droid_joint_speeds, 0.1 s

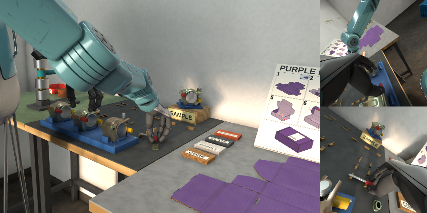R joints 49 0 -73 55 19 -46 53, 529 53 18, -2 11 -99, 96 27 1, 15, tips 15 33 125, 22 63 126, 4 62 126. L joints 60 57 -98 133 26 -47 44, 312 127 118, -2 -2 -100, -65 76 0, 56, tips 15 -12 124, 24 -82 125, 6 -83 126. Torso joints 400. Base. Camera 181 -684 335, 42 87 -25, 90 -42 6

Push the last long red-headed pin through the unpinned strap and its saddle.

[0.00, 0.00, 0.00, 0.00, 0.00, 0.00, 0.00, 1.00, 0.000, 0.029, -0.003, -0.003, -0.021, 0.000, 0.002, -0.019, -0.002, 0.00, 0.00, 0.00, 0.00, 0.00, 0.00, 0.00, 0.42, 0.000, 0.000, 0.000, 0.000, 0.000, 0.000, 0.000, 0.000, 0.000, 0.000, 0.000, 0.000, 0.00]
